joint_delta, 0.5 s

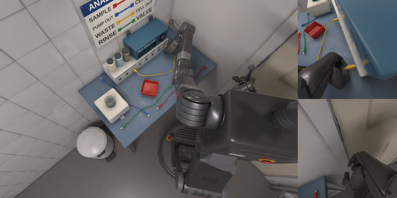R joints 13 12 -56 130 -34 -115 132, 359 -84 131, 64 30 -70, 25 -95 -18, 9, tips 17 30 106, 18 64 107, 6 44 74, -10 40 66, -22 39 60. L joints 45 4 -2 52 -19 -103 152, 565 329 25, 45 10 -89, 79 -51 34, 0, tips 16 -45 103, 19 -54 106, 7 -45 62, -10 -43 56, -22 -42 51. Torso joints 370. Base. Camera -196 338 958, 37 6 -93, 18 -98 1

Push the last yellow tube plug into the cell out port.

R501498499498499500500501t500500500i500500500m500500500r500500499l500500500 L527513504455501526490500t507476478i507529476m500501501r500500501l500500500 B500500500
